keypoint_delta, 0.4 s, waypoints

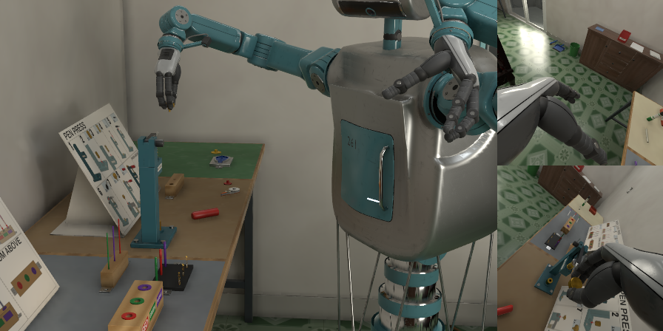R -200 308 1795, 1 100 2, -25 2 -97, 17, tips 16 29 124, 24 61 126, 7 61 125. L 250 187 1031, -71 62 -32, -61 -33 72, 96, tips 15 12 123, 21 -106 124, 4 -106 125. Base. Camera 628, 0 25 97, 100 0 0

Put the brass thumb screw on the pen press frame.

R486509398487501486509500513t502518494i498490497m499491496 L500500500500500500500500500 B500500500
